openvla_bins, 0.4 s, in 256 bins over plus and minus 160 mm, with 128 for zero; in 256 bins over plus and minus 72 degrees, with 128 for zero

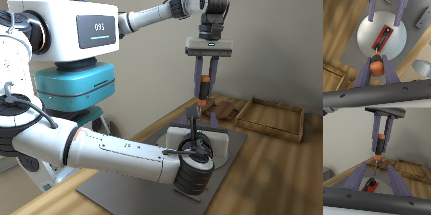R 108 24 608, 21 -33 92, 98 11 -18, 60. L 133 -49 693, -4 92 40, -99 1 -11, 29. Base. Camera 416, 3 -92 -39

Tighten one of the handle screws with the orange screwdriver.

128 128 128 128 128 128 119 128 128 129 131 48 95 1 128 128 128
